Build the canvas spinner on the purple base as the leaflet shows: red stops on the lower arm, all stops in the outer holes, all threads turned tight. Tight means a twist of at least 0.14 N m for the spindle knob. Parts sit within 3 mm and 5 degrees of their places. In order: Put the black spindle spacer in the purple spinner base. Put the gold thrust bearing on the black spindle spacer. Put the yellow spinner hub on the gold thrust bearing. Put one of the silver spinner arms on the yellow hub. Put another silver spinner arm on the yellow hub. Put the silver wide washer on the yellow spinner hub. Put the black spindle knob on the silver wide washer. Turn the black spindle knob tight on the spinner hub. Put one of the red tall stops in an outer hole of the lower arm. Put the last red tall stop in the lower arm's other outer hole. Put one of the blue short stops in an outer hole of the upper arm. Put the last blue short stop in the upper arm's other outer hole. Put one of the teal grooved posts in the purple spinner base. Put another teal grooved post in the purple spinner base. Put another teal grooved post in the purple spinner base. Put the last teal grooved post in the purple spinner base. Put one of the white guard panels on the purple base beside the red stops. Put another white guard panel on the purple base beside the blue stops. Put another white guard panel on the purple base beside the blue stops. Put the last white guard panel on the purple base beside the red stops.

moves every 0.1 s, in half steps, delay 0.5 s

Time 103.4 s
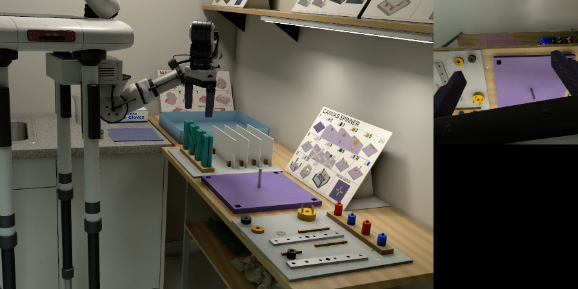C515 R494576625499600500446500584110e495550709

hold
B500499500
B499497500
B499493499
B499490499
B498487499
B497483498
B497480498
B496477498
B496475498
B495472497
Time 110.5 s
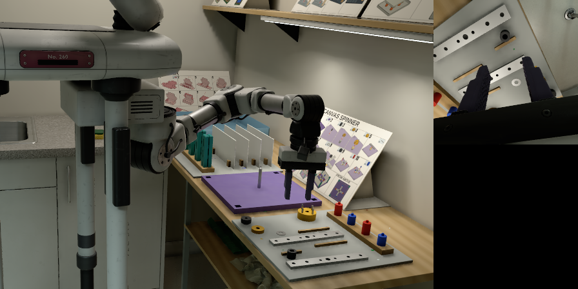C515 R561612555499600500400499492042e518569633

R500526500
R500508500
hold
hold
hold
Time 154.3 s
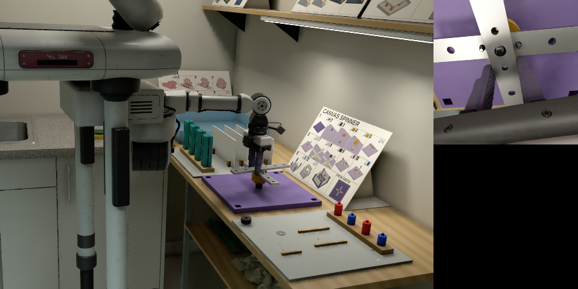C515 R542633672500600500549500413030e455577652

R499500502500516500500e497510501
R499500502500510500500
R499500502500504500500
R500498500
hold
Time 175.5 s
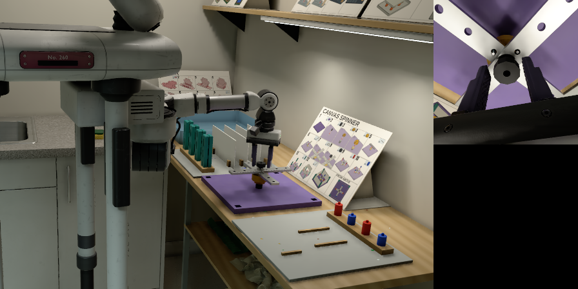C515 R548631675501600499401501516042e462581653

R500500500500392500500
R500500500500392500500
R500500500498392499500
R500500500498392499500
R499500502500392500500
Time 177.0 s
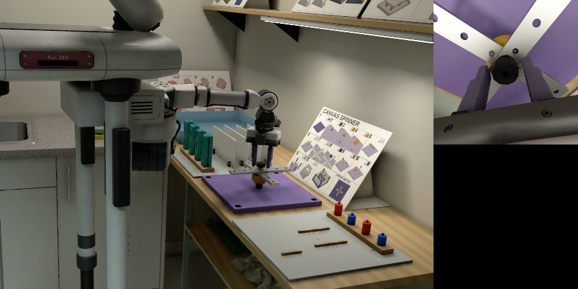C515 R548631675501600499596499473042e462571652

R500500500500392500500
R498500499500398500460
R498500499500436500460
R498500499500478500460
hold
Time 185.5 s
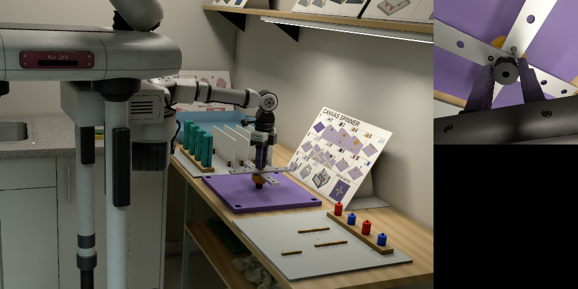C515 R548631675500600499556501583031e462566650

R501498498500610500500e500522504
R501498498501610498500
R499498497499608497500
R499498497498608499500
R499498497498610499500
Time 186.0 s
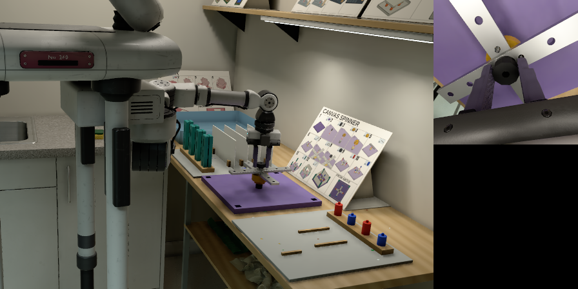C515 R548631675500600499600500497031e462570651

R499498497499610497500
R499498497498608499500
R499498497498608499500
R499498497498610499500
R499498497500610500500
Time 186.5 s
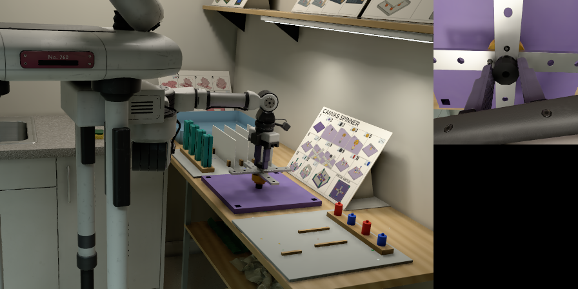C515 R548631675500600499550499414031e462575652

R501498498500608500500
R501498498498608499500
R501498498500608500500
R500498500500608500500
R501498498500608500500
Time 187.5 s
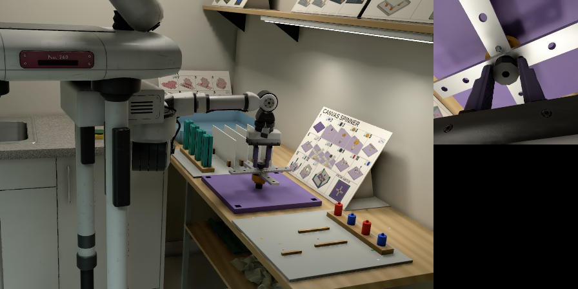C515 R548632675500600499402500482031e461580653

R501496498500564500500
hold
hold
hold
R501496498498500499511
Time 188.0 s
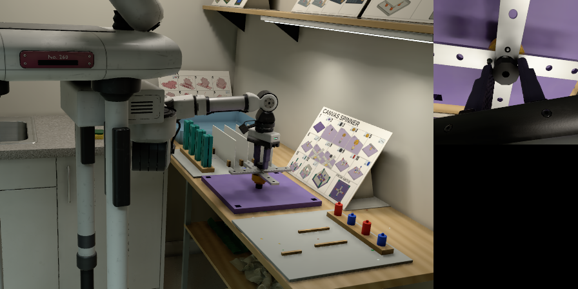C515 R548632675500600499440501580031e462582653

hold
hold
hold
hold
R500500500
R500502500500476500500
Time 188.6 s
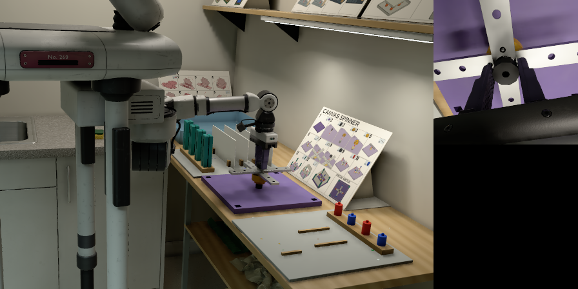C515 R548632675500600499456501590031e462583653

R500502500500432500500
R500500500500402500500
R499500502500394500500
R499500502500392500500
R500500500499392502500
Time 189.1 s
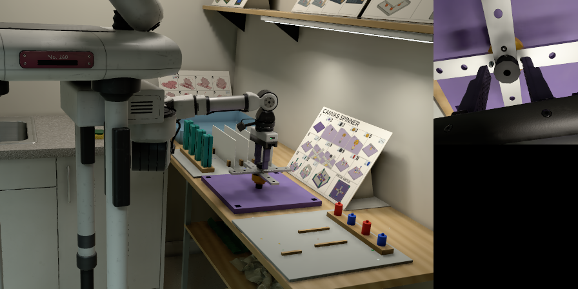C515 R548631675500600499456501590042e462583653

R500500500499392502500
R500500500500392500500
R500500500500392500500
R500500500500392500500
R500500500500392500500
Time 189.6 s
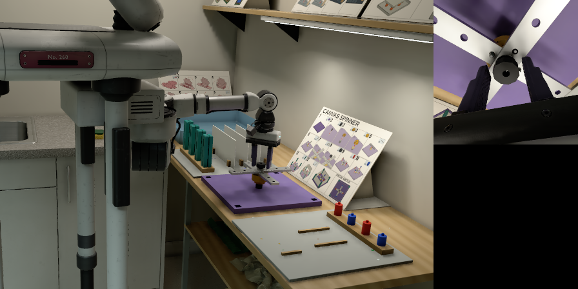C515 R548631675501600499408501538042e461581653

R500500500500392500500e500500500
R500500500500392500500
R500500500500392500500
R500500500500392500500
R500500500500390500500
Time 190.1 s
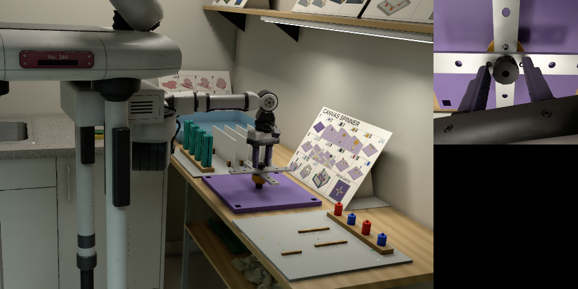C515 R548631675500600499418499442042e462578653

R500500500500390500500
R500500500500392500500
R500500500500392500500
R500498500498392499500
R500498500498392499500
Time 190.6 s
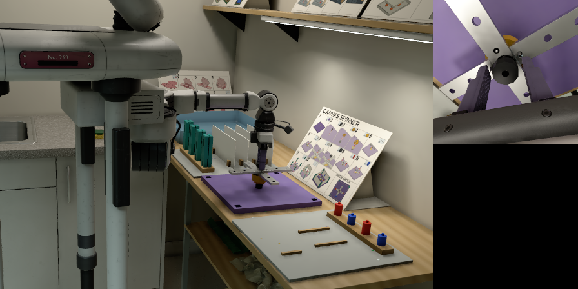C515 R548631675500600499516499401042e461577653

R500500500500392500500
R500500500499392502500
R498500499499392502500
R500500500500392500500
R500500500500392500500
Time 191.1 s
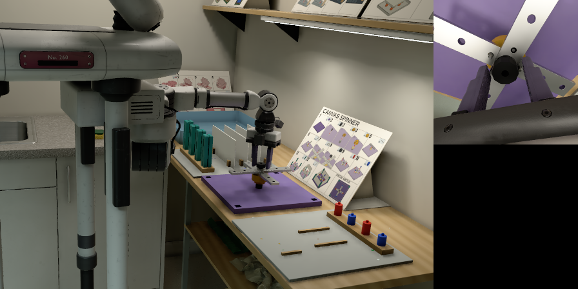C515 R548631675501600499592499461042e461573652

R500500500499392502500
R500500500500392500500
R500500500500416500460
R500502500500458500460
R500502500500490500460
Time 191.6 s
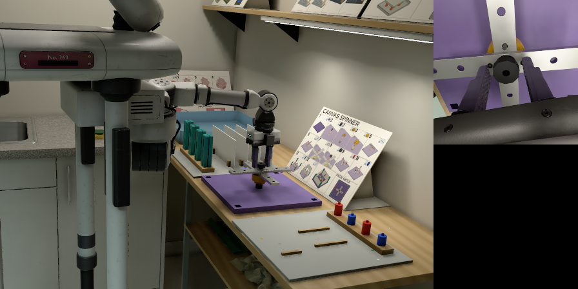C515 R548631675501600499582500557042e462569651

hold
R500500500500524500462
R499500497500568500500
R499500497500598500500
R499500497500608500500e496526507
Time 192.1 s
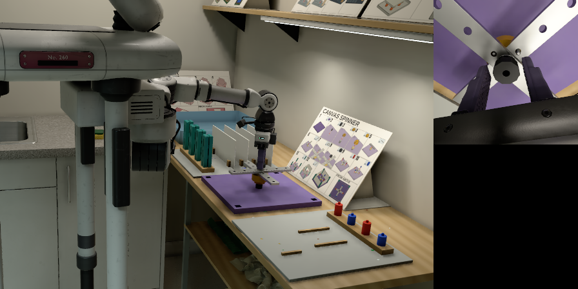C515 R548631675501600499517501599042e462565650

R501500498500610500500
R501500498500610500500
R501500498500610500500
R501500498500608500500
R501500498501608498500
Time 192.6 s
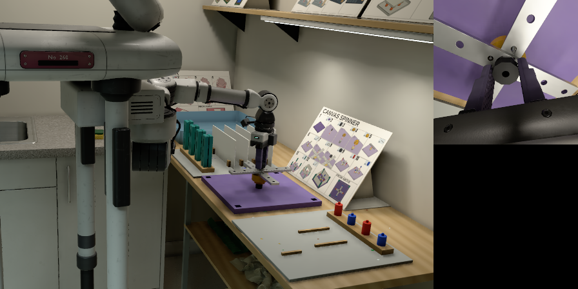C515 R548632675501600499556500583030e462567650

R501500498501610498500
R501498498500610500500
R501498498500608500500
R501498498499608497500
R501498498499608497500
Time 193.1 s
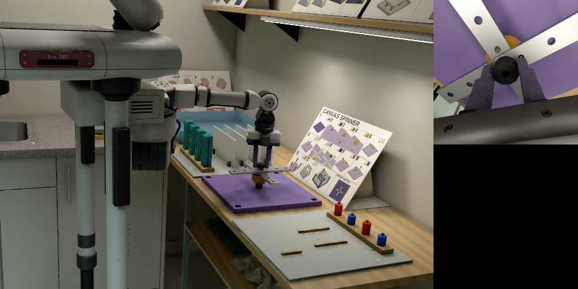C515 R548632675500600499600500507030e462572652

R501498498501608498500e501516503
R501498498498608499500
R501498498498610499500
R501498498499610497500
R501498498498608499500
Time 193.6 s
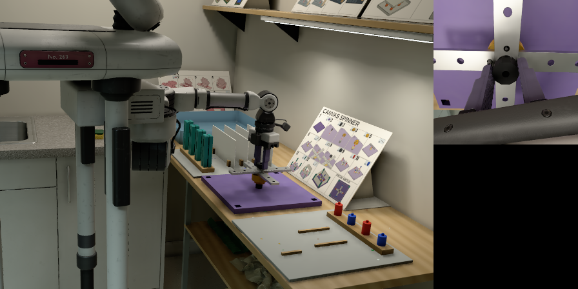C515 R548632675500600499559499419030e461575652

R501498498500608500500
R501498498501608498500
R501498498498608499500
R501498498500608500500
R501498498501608498500
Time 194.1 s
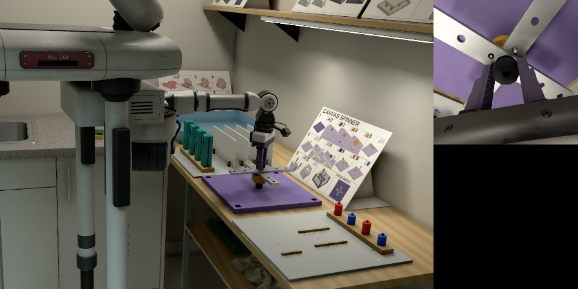C515 R548632675500600499453499412030e461578653

R501498498498610499500
R501498498500610500500e504516502
R501498498501608498500
R501498498498608499500
R501498498500584500500
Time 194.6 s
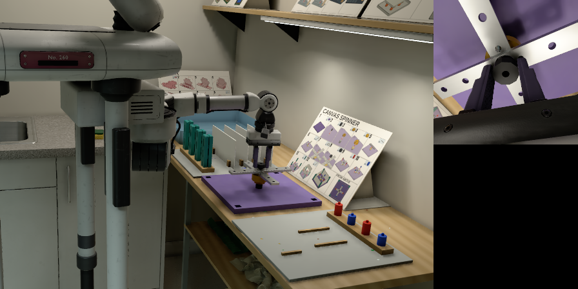C515 R548632675500600499402500482030e462580653

R501498498501542498500
hold
hold
R501498498498500499511
hold
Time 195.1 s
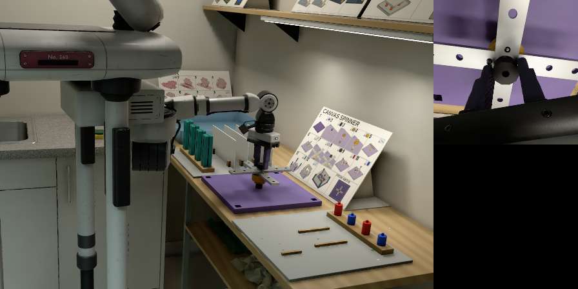C515 R548632675500600499433501574030e462583653

hold
hold
R500500500500492500500
R499500502500456500500
R500500500500420500500
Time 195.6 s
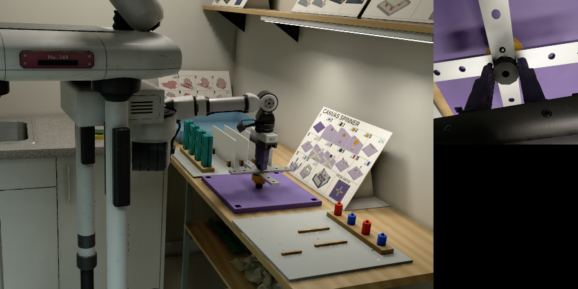C515 R548632675500600499457501590030e462583653

R500500500500402500500
R500500500500400500500
R498500499500400500500
R498500499498398499500
R500500500498398499500
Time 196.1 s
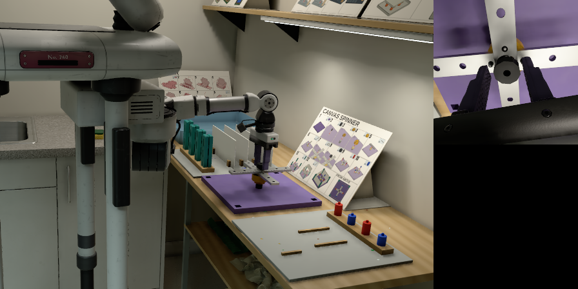C515 R548632675500600499445501584041e462583653

R501500503499400502500
R500500500499400502500
R500500500500398500500
R500500500500398500500
R500500500500400500500
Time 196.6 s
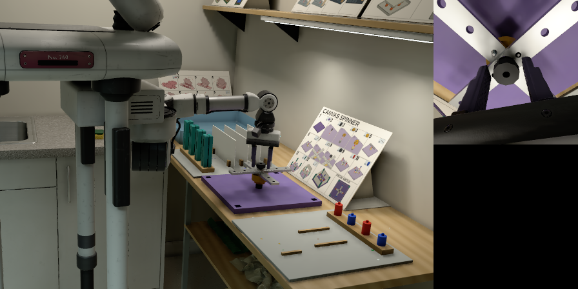C515 R548632675501600499400501506041e461581653

R500500500500400500500
R500500500500400500500
R500500500500398500500
R500500500500398500500
R500500500500400500500
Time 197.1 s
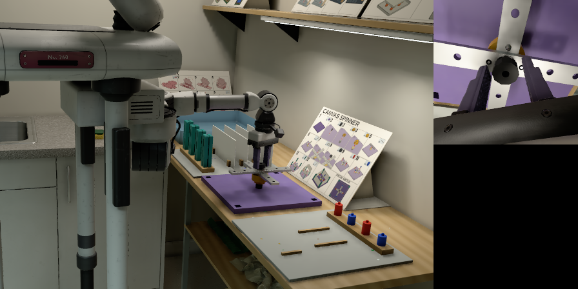C515 R548632675500600499429500429041e461579653

R500500500500400500500e498496499
R500500500500400500500
R500500500498406499460
R500500500500440500460
R500500500500478500460
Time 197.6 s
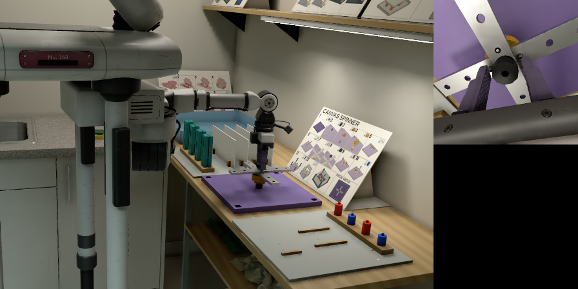C515 R548632675500600499525499403041e461576652

hold
R500502500500508500465
R500502500500544500500
R500502500500582500500
R500502500500602500500
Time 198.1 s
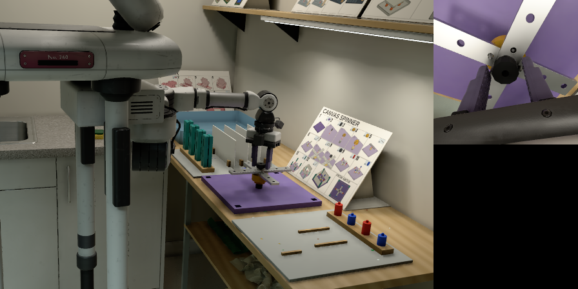C515 R548632675501600499588499452041e461574652

R501500498500606500500
R501500498500606500500
R501500498500606500500
R501500498501606498500
R501500498501604498500
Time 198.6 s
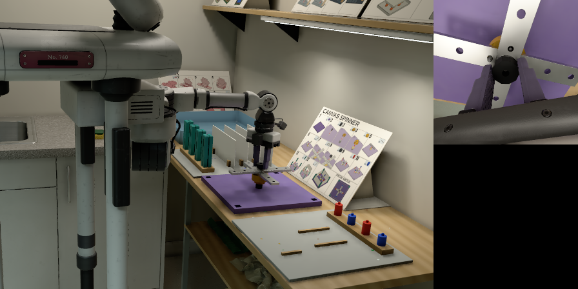C515 R548632675500600499570499428031e461575652

R501500498500604500500
R501500498500606500500
R501500498501606498500
R501500498501606498500e499516502
R502500496501606498500
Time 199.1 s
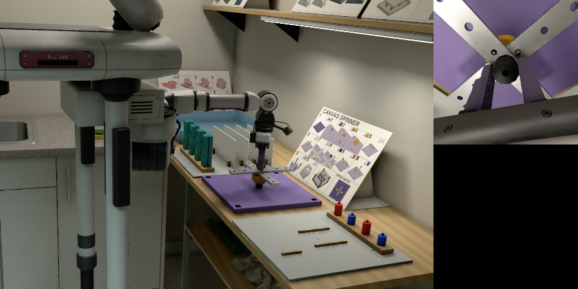C515 R548632675500600499478499402031e461578653

R502500496501606498500
R502500496499606497500
R501500498499604497500
R499500497499592497500
R499500497499580497500
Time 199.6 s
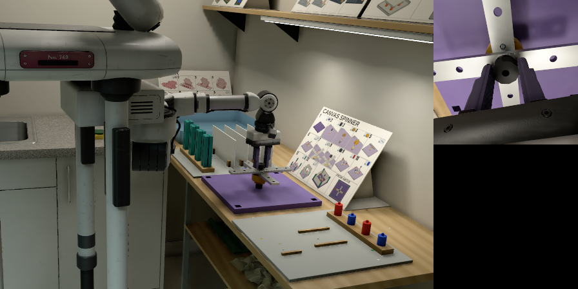C515 R548632675500600499407499463031e462580653

R499500497498564499500
R499500497498546499500
R499500497498526499500
hold
hold
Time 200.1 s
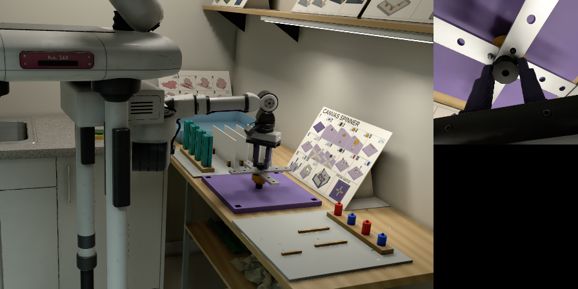C515 R548632675500600499412500547031e462582653

R501500498500508500500
R501500498500512500500
R501500498498510499500
hold
hold
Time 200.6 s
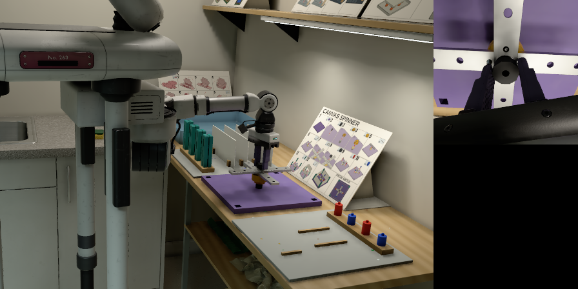C515 R548632675500600499439501579031e462582653

R501500498500502500512
hold
hold
hold
hold
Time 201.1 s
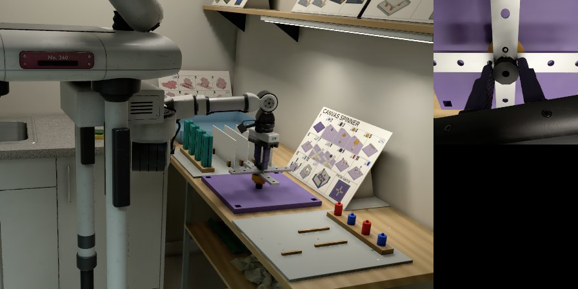C515 R548632675500600499443501582030e462582653

hold
hold
hold
R499500502
hold
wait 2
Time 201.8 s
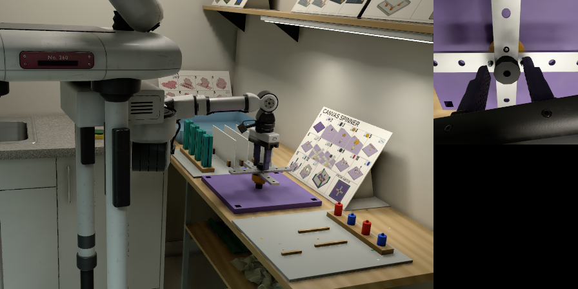C515 R548632675500600499444501583042e462582653

R501472498500498500500
R506444494500496500500
R523428478501490498500
R543434462500486500497
R563462445500486500500
R576494434500486500500
R579516428500488500500
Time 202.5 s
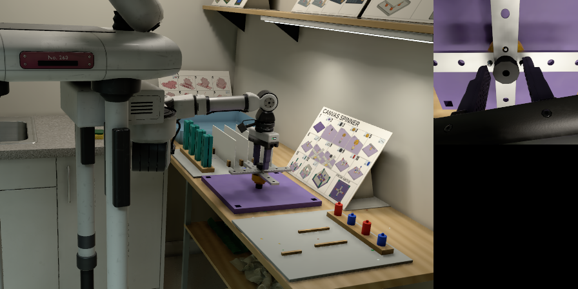C515 R548630675500600499443501582042e462581653

R578522430500490500500
R578524430500490500500
R580526429500488500500
R579526428500488500500
R578524430498490499500
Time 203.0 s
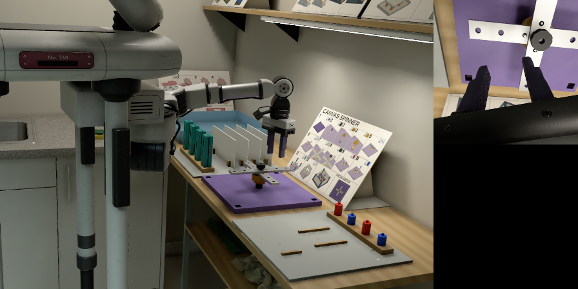C515 R561617664500600499434501576042e473574652

R578524430498490499500
R578524430500490500500
R578524430501490498500
R573526435501490498500
R550530456500492500500
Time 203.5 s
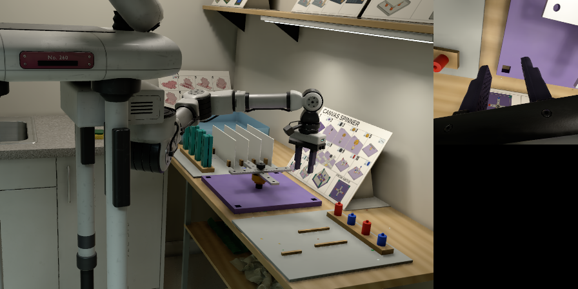C515 R582624645499600499427500568039e494576648

R526532477500496500500
R508520493
hold
hold
R499508502
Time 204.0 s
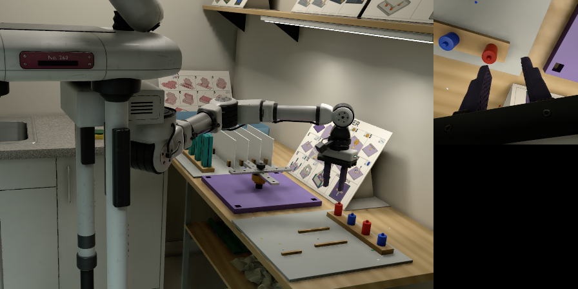C515 R601630628499600499421500562039e515578638

R499520502501500498500
R499532502
R499540502
R500544500
R500542500500500500460
